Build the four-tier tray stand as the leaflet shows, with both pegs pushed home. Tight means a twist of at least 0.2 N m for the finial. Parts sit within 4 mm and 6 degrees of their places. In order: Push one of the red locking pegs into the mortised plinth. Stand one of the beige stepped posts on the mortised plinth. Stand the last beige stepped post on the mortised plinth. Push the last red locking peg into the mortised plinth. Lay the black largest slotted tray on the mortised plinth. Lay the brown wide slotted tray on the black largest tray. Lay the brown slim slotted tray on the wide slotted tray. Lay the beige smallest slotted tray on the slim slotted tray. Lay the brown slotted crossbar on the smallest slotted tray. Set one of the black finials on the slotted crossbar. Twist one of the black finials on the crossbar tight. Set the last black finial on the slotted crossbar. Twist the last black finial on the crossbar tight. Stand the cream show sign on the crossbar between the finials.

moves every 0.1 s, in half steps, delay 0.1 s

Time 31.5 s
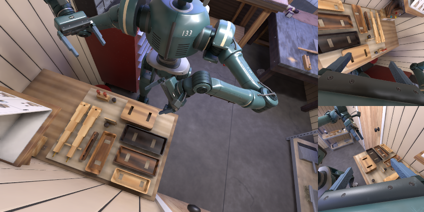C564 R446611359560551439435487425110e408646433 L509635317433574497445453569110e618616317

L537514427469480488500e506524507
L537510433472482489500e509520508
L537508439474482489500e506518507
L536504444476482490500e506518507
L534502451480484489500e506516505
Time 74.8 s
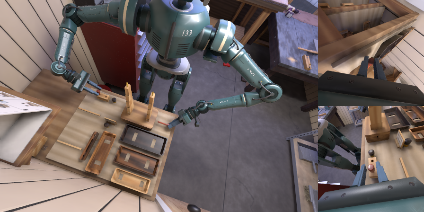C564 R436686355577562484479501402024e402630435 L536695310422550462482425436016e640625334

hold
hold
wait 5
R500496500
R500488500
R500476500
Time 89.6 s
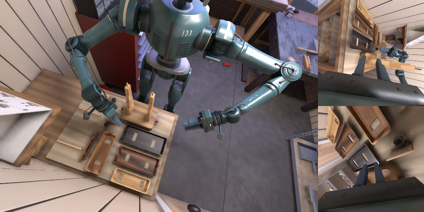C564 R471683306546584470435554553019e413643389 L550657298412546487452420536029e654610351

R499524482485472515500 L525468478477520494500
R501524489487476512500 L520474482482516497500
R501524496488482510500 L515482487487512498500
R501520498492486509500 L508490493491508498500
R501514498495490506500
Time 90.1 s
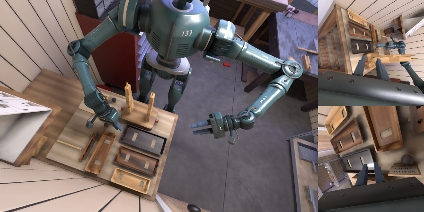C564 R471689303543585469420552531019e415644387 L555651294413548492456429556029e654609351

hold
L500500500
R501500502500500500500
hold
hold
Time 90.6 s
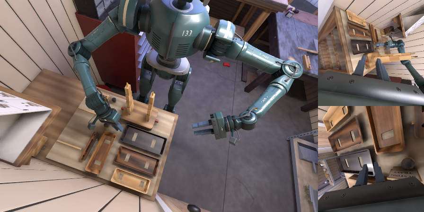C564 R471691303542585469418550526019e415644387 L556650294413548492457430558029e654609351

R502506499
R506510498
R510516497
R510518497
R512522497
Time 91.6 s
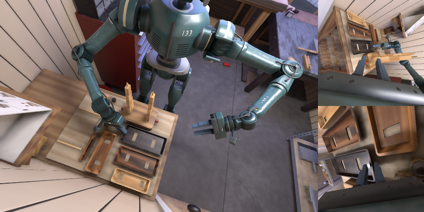C564 R475699302542585469418550526019e419648385 L556650293413548492457430557029e654609351

R504506499
hold
hold
R500500500500500500481
hold
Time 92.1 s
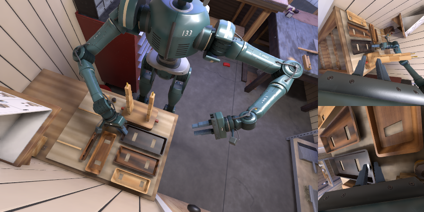C564 R476700301542585469418550526019e419649385 L556650293413548492457430557029e654609351

hold
hold
hold
hold
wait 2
R500492500
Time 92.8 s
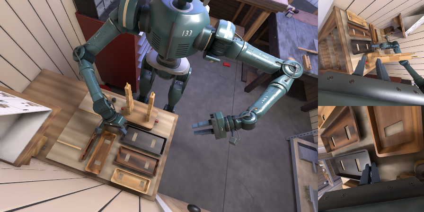C564 R476700301543585469418551526005e419649385 L556650294413548492457430557029e654609351

R500480500500500500500
R498464501
R499448502499500498500
R500430506500498494500
R498414507500498492500
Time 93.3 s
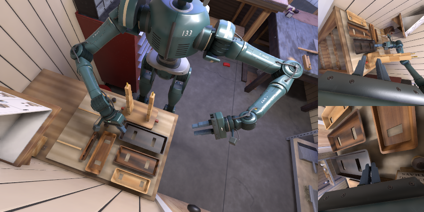C564 R476691302543585469418551526005e418646385 L555650293413548492457430557029e654609351

R495404512501498489500
R494396514501496489500
R494392514501496489500
R493390512501498487500
R494392514501498487500
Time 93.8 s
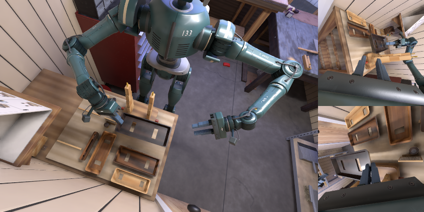C564 R474664305551581471422558524005e413638385 L556650293413548492457430557029e654609351

R494394514501496489500e487458498
R492390515501496489500
R492390517501498489500
R493396521499498490500
R493398527500498492500
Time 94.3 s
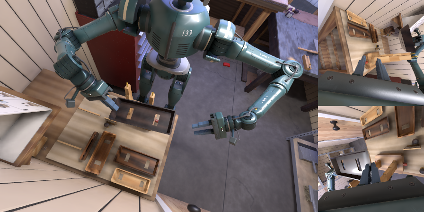C564 R472635309560576473428565523005e410627384 L556650293413548492457430557029e654609351

R491414542
R491432557501502502500
R491454571499504511500
R492474579499506519500
R492490573500506523500
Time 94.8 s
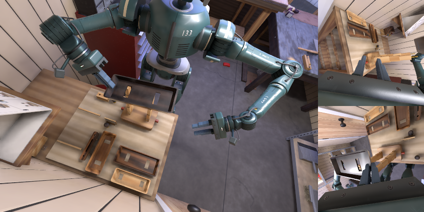C564 R470616324557577472426563524005e406618389 L555650293413548492457430557029e654609351

R493496560500506523500
R493498542499506517500
R495496524499504513500
R497496511
R501498502
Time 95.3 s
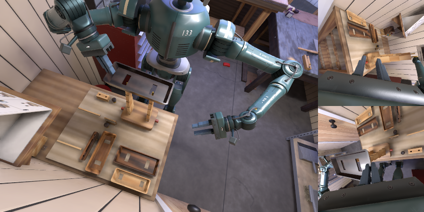C564 R468615336541586469417549527005e403612396 L555650294413548492457430557029e654609351

hold
hold
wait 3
R500504500499500498500 L493506496497504497490
R500512500499500496500 L485514492490510495500
R499520498499500496500 L478522488486516494500
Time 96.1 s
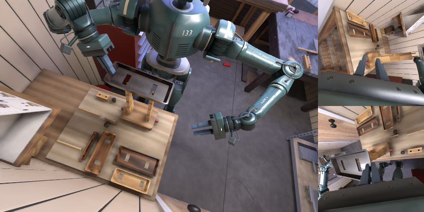C564 R468615336542585469418550527005e403612396 L555651293413549493457432560022e654609351

R499526498497500497500 L471528486481520491500
R500532500499500496500 L467532480476522490500
R500536500 L465536479474524489500
R500538500 L465536479476524488500
R500540500 L465536479476524488500
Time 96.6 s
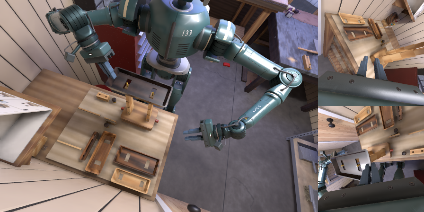C564 R468625336544584468419552527005e401617401 L545660288418557501467452581019e644608336

R500546500 L464536477473526487500
R500552500 L465536479473526487500
R500560500 L465536479474524489500
R500566500 L467536478474524489500
R500568500 L466534476474524489500
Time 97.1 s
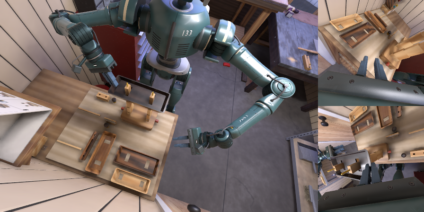C564 R468638336544584468419552527005e401621406 L536669282424565504483474595019e634609327

R500568500 L466534476474524489500
R500568500 L466536476474524489500
R501568502 L466536476473524487500
R500564500 L466534476473526487500
R498560501 L467534478476524488500
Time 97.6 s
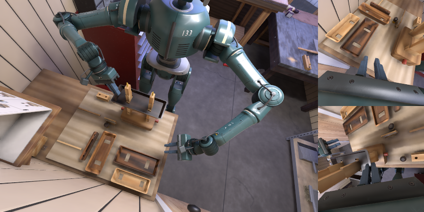C564 R469658336544584468419553527005e401627413 L526679275434575503507502600019e617612317

R500552500 L469532478476522490500
R501546502 L471530479476522490500
R500542500 L476526482481518491500
R500544500 L479522485485514492500
R500546500 L485514490488510495500
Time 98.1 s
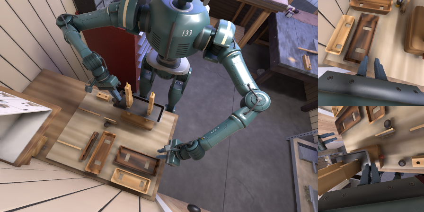C564 R469670336544584468419553527005e401630415 L519687270441581500525518595019e608614313

R500546500 L492508494493508496500
R500540500 L497504497
R500532500 L499502498498500501500
R500520500 L500500500
R500512500
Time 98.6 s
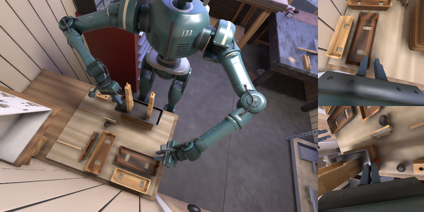C564 R469681336545584468420553527005e402634416 L517689269442582499529522593019e604615312

hold
R500502500
hold
hold
R500500500500500500510
R500498500500500500508
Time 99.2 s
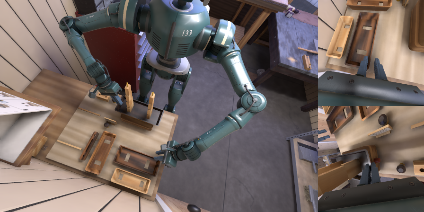C564 R469681336545583468420553527005e402634416 L517688269442582499529522593019e604615312

R496494501 L499506498
R492486502 L499514498
R482474503 L497522497
R473464501 L496528495
R460456497 L498530494
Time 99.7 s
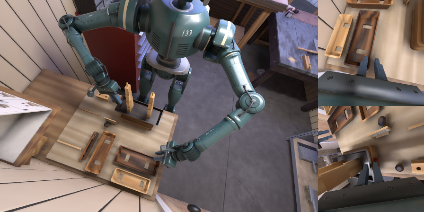C564 R467678337545583468420553527013e402632418 L517691269442582499529522593019e603617312

R448450494 L498528494
R441442490 L498522494500500500500
R434440488 L499516496500500500481
R434444488 L499508498
R441448490
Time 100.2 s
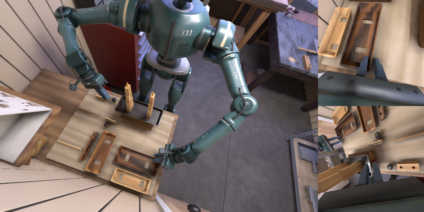C564 R452664335545584468420553527013e400625422 L516698267442582499529522593015e600622312

R454458492
R467472493
R482486495
Re498490501
Le495492497
